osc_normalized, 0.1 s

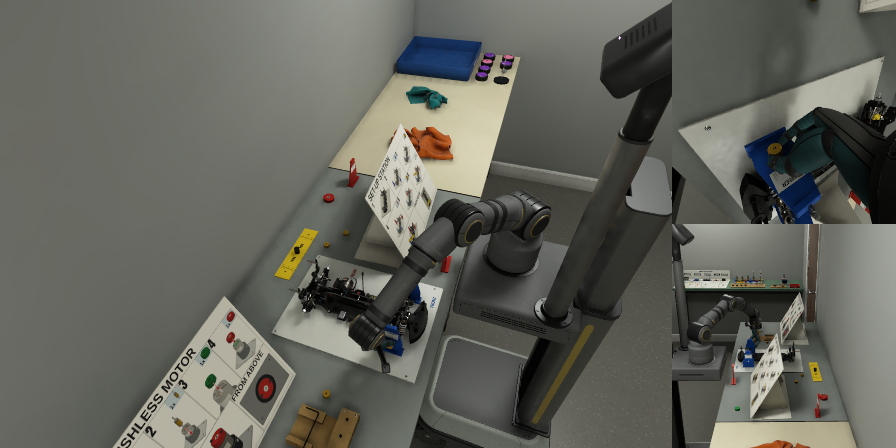R 308 342 49, -52 -58 -63, 77 0 -63, 9, tips 12 25 104, 13 57 105, 6 36 61. Base. Camera 133 944 1066, 32 -66 -68, -92 -39 -6

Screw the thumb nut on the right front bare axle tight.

[0.003, 0.001, -0.003, 0.010, 0.153, -0.012, 0.87, 0.000, 0.000, 0.000, 0.000, -0.007, 0.000, 0.000, 0.000, 0.000, 0.000, 0.000, 0.000]
